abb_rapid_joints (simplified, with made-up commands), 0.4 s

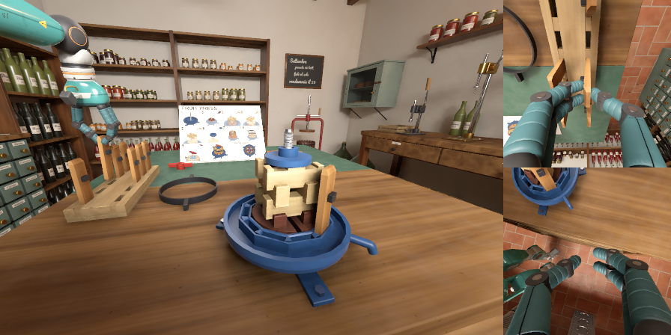R joints 87 86 -68 118 -75 65 -93, 441 -217 203, 21 34 -92, 82 -58 -3, 17, tips 0 -18 146, 12 17 147, -12 17 147. L joints 79 88 -73 62 -85 78 117, 494 630 168, 15 14 -98, -56 83 3, 5, tips 0 11 145, 12 -11 146, -12 -10 146. Torso joints 481. Base. Head 24 17. Camera 194 38 241, 87 39 -30, 41 -91 0
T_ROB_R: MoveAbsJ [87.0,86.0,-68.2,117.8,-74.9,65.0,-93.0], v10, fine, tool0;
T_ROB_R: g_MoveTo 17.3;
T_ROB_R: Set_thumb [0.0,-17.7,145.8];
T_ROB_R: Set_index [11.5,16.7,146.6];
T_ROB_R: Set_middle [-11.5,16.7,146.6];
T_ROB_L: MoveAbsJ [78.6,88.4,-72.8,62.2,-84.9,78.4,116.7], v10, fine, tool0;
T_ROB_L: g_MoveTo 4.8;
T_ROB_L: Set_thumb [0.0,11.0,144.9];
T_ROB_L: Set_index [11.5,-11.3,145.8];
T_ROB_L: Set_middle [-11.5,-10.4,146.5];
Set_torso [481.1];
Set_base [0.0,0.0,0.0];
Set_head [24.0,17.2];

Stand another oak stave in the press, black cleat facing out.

T_ROB_R: g_MoveTo 17.4;
T_ROB_R: Set_thumb [0.0,-17.1,145.7];
T_ROB_R: Set_index [11.5,16.8,146.6];
T_ROB_R: Set_middle [-11.5,16.3,146.6];
T_ROB_L: MoveAbsJ [79.1,95.6,-72.1,79.8,-76.4,76.1,84.4], v300, fine, tool0;
T_ROB_L: g_MoveTo 0.0;
T_ROB_L: Set_thumb [0.0,-2.9,138.9];
T_ROB_L: Set_index [11.5,-2.0,141.8];
T_ROB_L: Set_middle [-11.5,1.2,141.9];
Set_base [-0.1,0.1,0.0];
Set_head [23.9,17.2];
